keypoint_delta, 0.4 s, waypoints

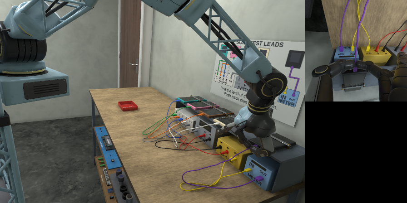R 372 353 593, 21 94 27, -44 -15 89, 0, tips 0 -15 158, 30 118 163, 0 8 160, -30 118 163. Base. Camera 489, 2 32 95, 100 -7 0

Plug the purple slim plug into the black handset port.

R505500503503500501503500501t500506497i500487509m500489494r500488508 B500500501
